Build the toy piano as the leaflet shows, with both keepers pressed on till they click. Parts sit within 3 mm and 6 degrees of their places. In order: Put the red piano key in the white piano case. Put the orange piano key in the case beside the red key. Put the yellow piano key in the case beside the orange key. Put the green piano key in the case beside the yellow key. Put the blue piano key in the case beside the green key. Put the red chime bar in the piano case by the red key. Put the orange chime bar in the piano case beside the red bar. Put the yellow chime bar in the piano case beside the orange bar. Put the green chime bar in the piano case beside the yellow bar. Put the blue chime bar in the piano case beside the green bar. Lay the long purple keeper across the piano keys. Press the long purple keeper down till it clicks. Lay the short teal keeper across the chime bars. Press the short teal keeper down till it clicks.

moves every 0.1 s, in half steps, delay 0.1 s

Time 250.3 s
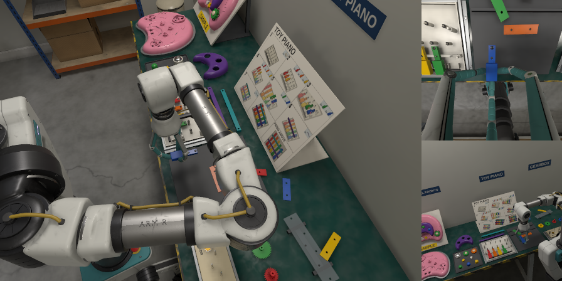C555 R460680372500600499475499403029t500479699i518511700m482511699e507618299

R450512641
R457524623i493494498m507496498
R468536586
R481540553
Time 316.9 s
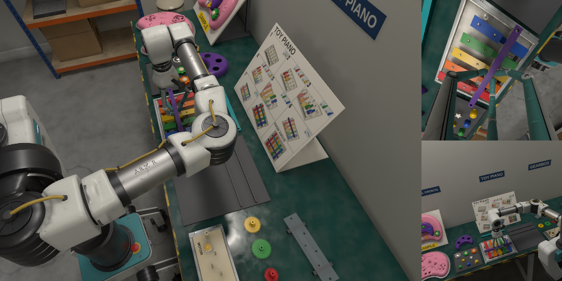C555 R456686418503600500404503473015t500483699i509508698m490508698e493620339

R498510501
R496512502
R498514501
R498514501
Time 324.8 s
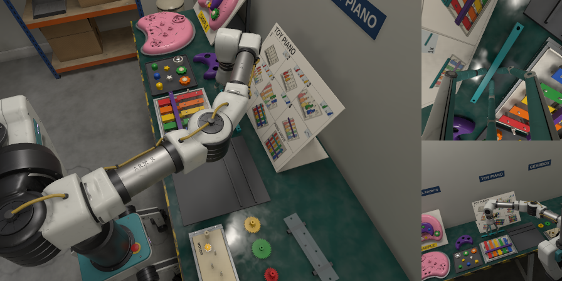C555 R506697431500600500403501474022t500483700i515509700m485509700e490623342

Rt500508497i492494496m509494496
Rt500508498i492495497
Rt500508498i494495498
Ri496495499m504494498
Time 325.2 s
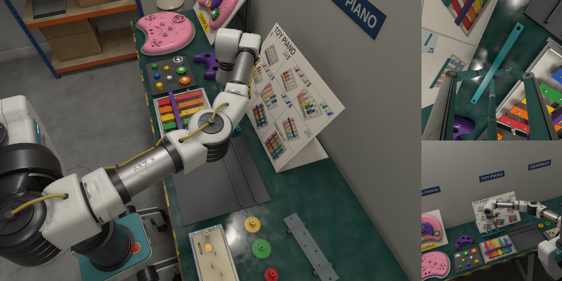C555 R506697431500600500403501474016t500483699i511508697m490508698e490623342

Ri495495499m506495498
Rt500507498i495495498
hold
hold
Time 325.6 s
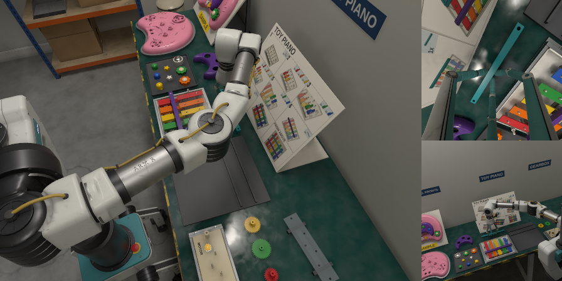C555 R506697431500600500403501474015t500483699i510508698m491508698e490623342

R497484499
R496468500
R491440500
R479420499
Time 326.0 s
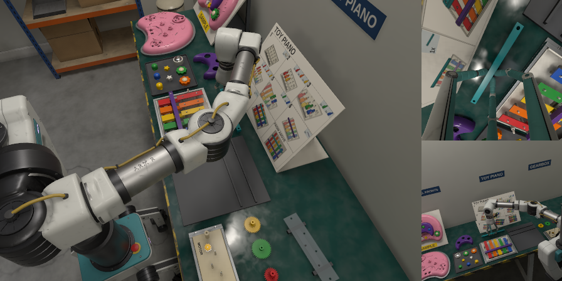C555 R506695431501600500403501474015t500483699i510508698m491508698e490621342

R448418494
R412430487i497495498m503494498
R380452480498498501500
R363470477e508506485
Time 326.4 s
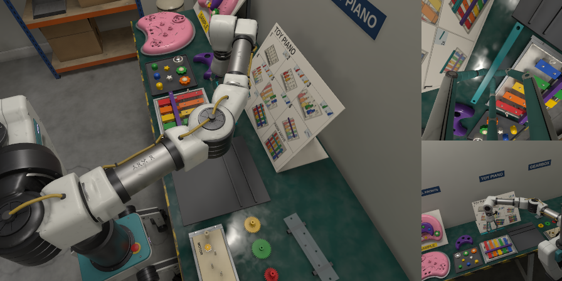C555 R498684430501600501403501474014t500483699i510508697m491508698e492616340

R361484478
R372494479
R402502485
R430510489
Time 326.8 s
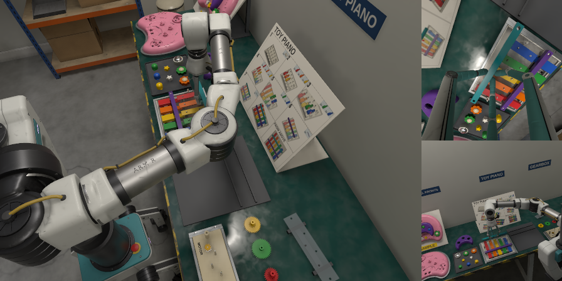C555 R478681426501600500404501473014t500483699i510508697m491508698e493618339

R459510493
hold
hold
R496500500501498502500
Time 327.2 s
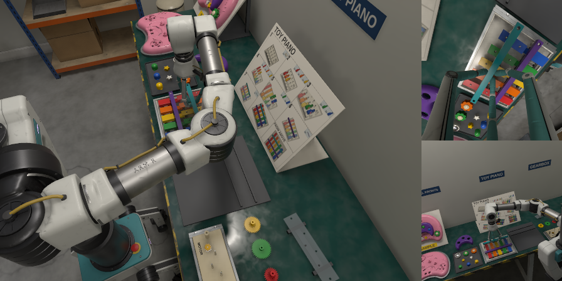C555 R471683425500600500404500473014t500483699i510508697m491508698e492619339

hold
hold
R498498501500500500500
R496498502499500498500
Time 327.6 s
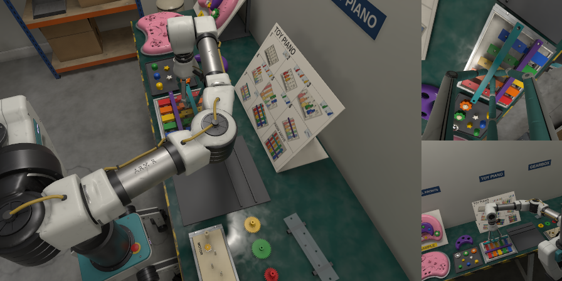C555 R471683425500600500404500473014t500483699i510508697m491508698e493619339

R496502502501500493500
R496508502501500488500
R496510502501500488500
R496510502
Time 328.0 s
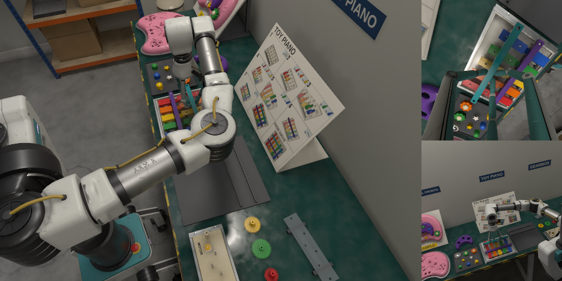C555 R471684425504600501404504473014t500483699i510508697m491508698e492619339

R496512502
R497514499
R497516499
R497514499t500508498i498495499m503493498
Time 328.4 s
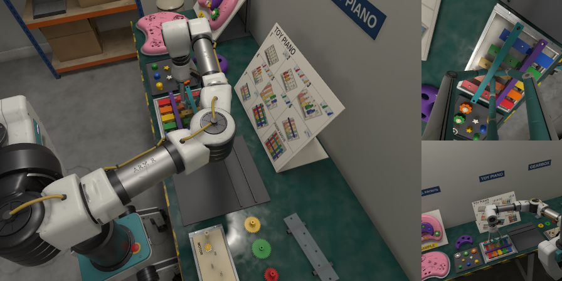C555 R471686425505600501404505473014t500483699i510508697m491508698e492619339

R498510501
Ri496496498m504495498
hold
hold
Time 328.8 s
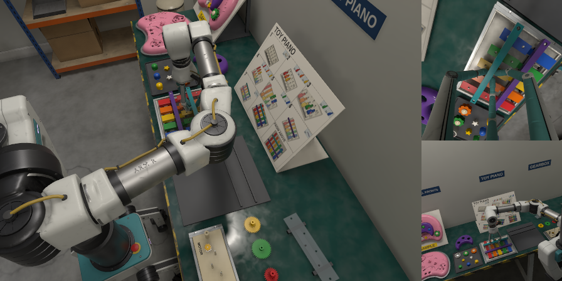C555 R472687425505600501404505473017t500481699i510509697m490509698e492620339

Rt500506499i497497499m503496499
Rt500502500i499499500m501499500
Rt500499500i501500500m499500500
Rt500499500i502500500m499500500
Rt500498500i502501500m498501500
Rt500498500i503501500m497501500
Rt500496499i505502500m493503500
Rt500497500i506502501m493502501
Ri506502501m494502501
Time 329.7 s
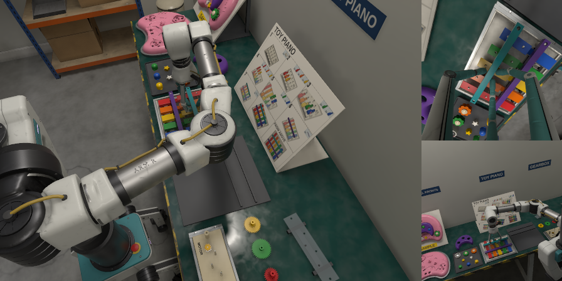C555 R472687425505600501404505473027t500477699i515511698m484511698e492620339

Ri504501501m496501501
R497496499
R498488501501500502500i502500501
R498478501501500506500
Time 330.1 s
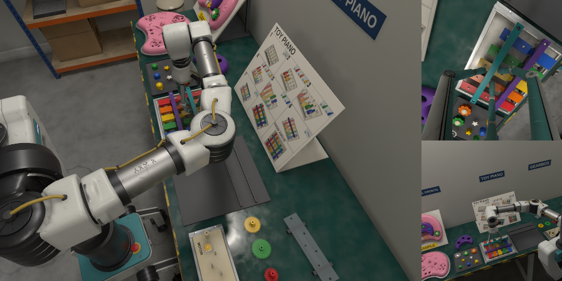C555 R472687425505600501404505473033t500477699i519512699m481512699e492620339

R498470501500500509500
R500470500498500510500
R500476500
hold
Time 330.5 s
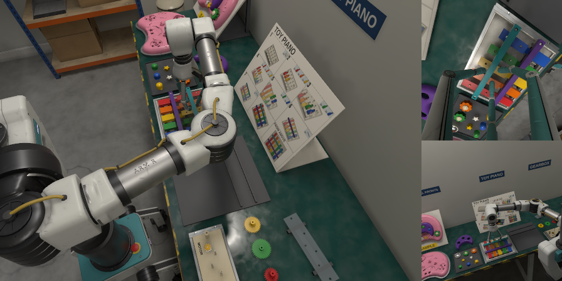C555 R471684425501600500404501473033t500477699i520512699m481512699e493619339

R506494499
R516498497
R523500493
R527500492
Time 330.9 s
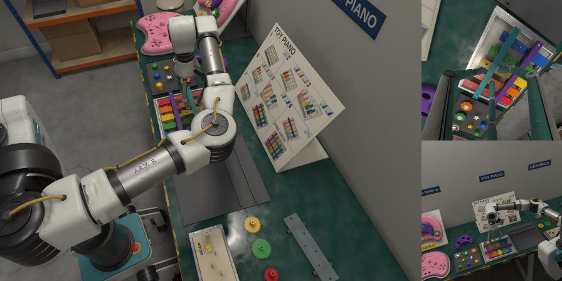C555 R473683425500600500404500473033t500477699i520512699m481512699e493619339

R519500493
hold
hold
hold
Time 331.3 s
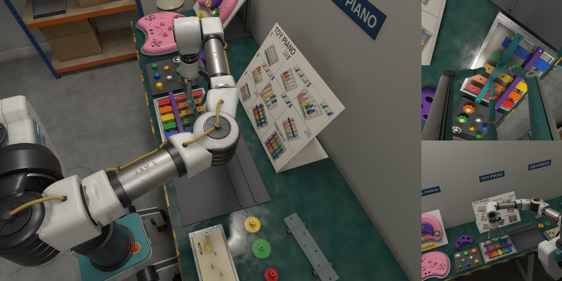C555 R476683424500600500404500473033t500477699i520512699m481512699e494619337

hold
R498508501
R498516501
R498524501
R498526501
R498528501
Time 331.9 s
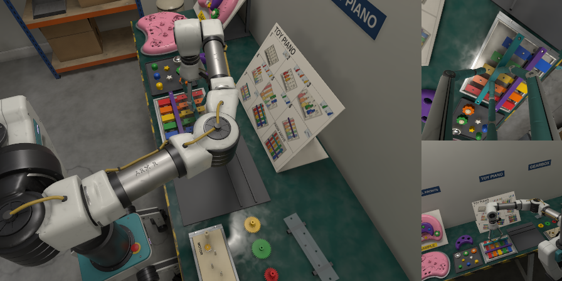C555 R476684424500600500404500473033t500477699i520511699m481512699e494620337

R499532503m499500501
R501532502
R501530502i499502502m498501502
Ri499502503
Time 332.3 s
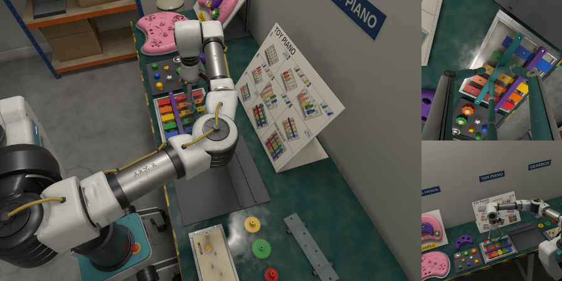C555 R476685424499600500404499473033t500477699i521510697m481511698e494620337

Rm498502503
Ri498503504m497502504
hold
R501528502i498504504m497503504
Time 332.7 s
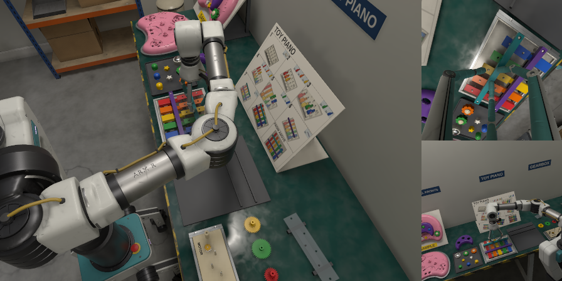C555 R476685424499600500404499473033t500477699i521510698m481510698e493620337

R501514502
R500496500t500496500i501506503m493505503
R501468493503500496500t500491500i507510503m487508503
R506442480509500491500t500486500i515513502m480512502
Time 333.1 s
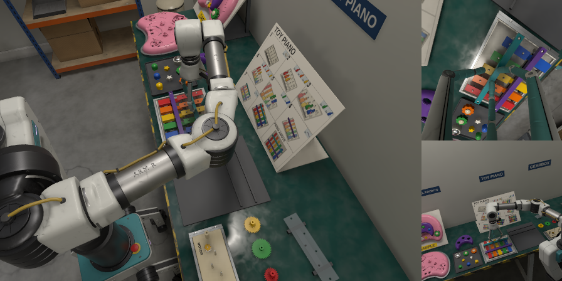C555 R476684424499600500404499473040t500472699i521514701m477514701e494620337

R521426446525500477500t500484500i522515501m475514500
R542428407537500462500t500486500i514505498m489506498
R559444374549500450500t500492500i506500498m498501498
R570456355557500444500i500497498m503498499
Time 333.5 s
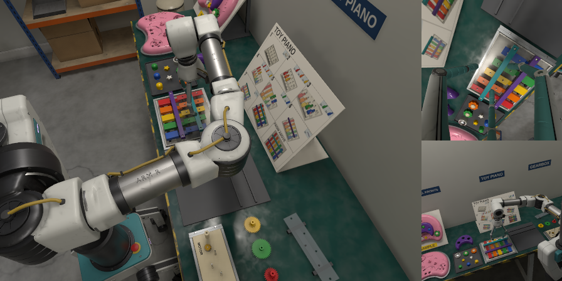C555 R483674414515598516405519474082t500454700i541525700m458525700e502614320

R571462351560500440500
R569466352560500440500m501499500
R564470361555500443500
R556474376550500447500
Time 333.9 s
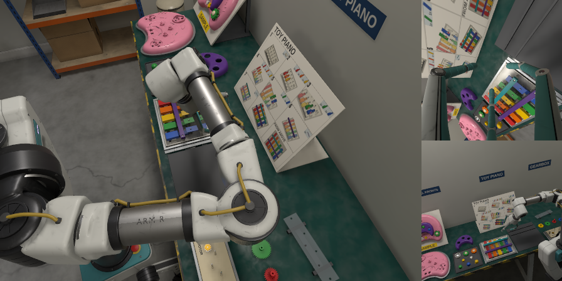C555 R497668394544578544417554487080t500454699i540524699m459524700e508613284

R544478401539500457500
R531482430529500468500
R516488459517500481500
hold
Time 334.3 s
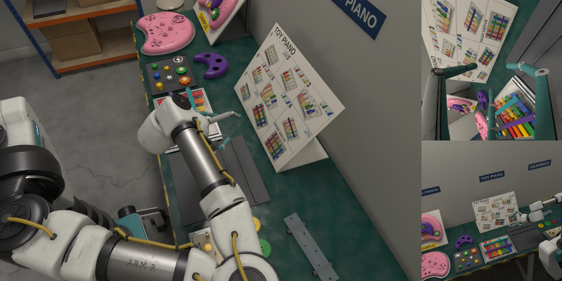C555 R504664381557559557429570498080t500454699i540524699m459524700e504617262

R501496493
hold
hold
hold
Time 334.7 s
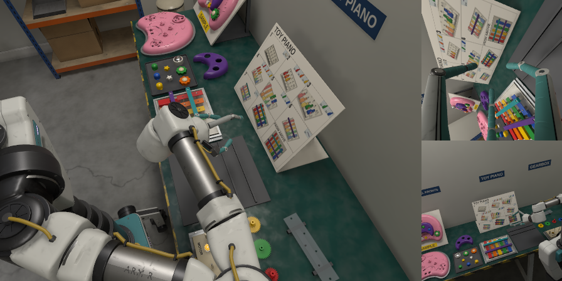C555 R505663380558557558430572499080t500454699i540524699m459524700e504617260

hold
hold
hold
hold
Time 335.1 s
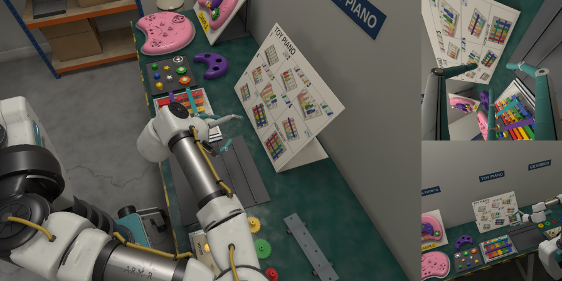C555 R505663380558557558430571499080t500454699i540524699m459524700e504617260

hold
hold
hold
hold
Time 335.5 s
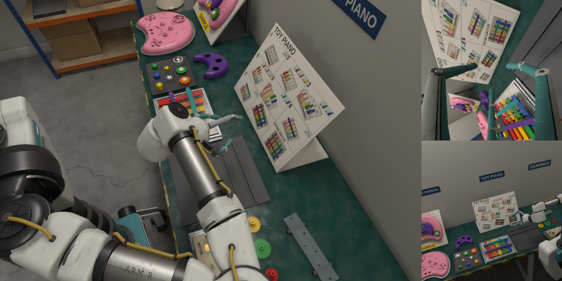C555 R505663380558557558430571499080t500454699i540524699m459524700e504617260

done
